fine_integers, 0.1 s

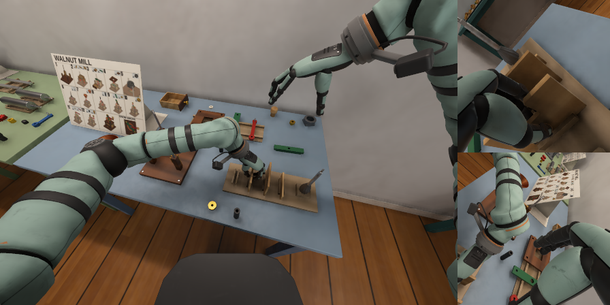R 440 -143 322, 1 -1 -100, 41 91 0, 81, tips 13 -10 103, 18 89 104, 3 90 105. L 419 -79 50, 0 0 -100, 24 97 0, 9, tips 13 -29 105, 18 -52 105, 3 -50 104. Base. Head 0 43. Camera 164 -1 519, 60 0 -80, 0 -100 0
44011,-14254,32164,6629,30578,-42,8060,1268,-1045,10327,1781,8913,10422,345,8974,10524,41865,-7885,5032,-3723,-31161,-15,918,1303,-2940,10453,1816,-5207,10504,300,-5029,10372,0,0,0,0,7494

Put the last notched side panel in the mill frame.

44020,-14253,32159,6628,30576,-54,8060,1258,-1031,10331,1784,8895,10429,337,8960,10529,41866,-7884,5032,-3723,-31160,-15,0,1402,-3685,10302,1817,-4811,10404,350,-4632,10279,-7,-8,-3,-3,7492
